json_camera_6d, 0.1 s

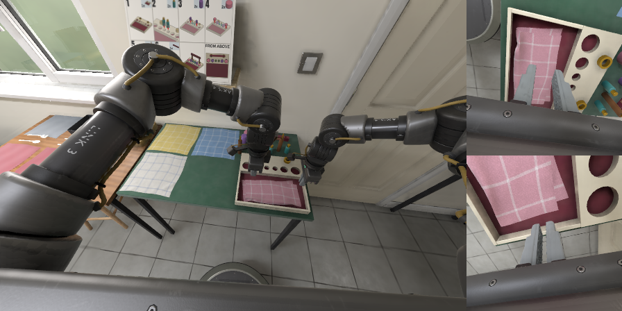R 303 115 682, 0 66 75, 15 -74 65, 8. L 80 55 604, 1 58 81, 15 -81 57, 25. Base. Head 3 49. Camera 1446, 0 -66 -75
{"right": {"position": [0.303, 0.115, 0.682], "rotation": [-0.988, -0.114, 0.104, 0.154, -0.742, 0.653], "gripper": 0.008}, "left": {"position": [0.080, 0.055, 0.604], "rotation": [-0.989, -0.114, 0.099, 0.150, -0.806, 0.572], "gripper": 0.025}, "base": [0.000, 0.000, 0.000], "head": [0.050, 0.849]}

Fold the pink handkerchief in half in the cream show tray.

{"right": {"position": [0.304, 0.128, 0.703], "rotation": [-0.988, -0.115, 0.101, 0.153, -0.737, 0.658], "gripper": 0.000}, "left": {"position": [0.080, 0.055, 0.604], "rotation": [-0.989, -0.114, 0.099, 0.150, -0.806, 0.572], "gripper": 0.025}, "base": [0.000, 0.000, 0.000], "head": [0.051, 0.848]}
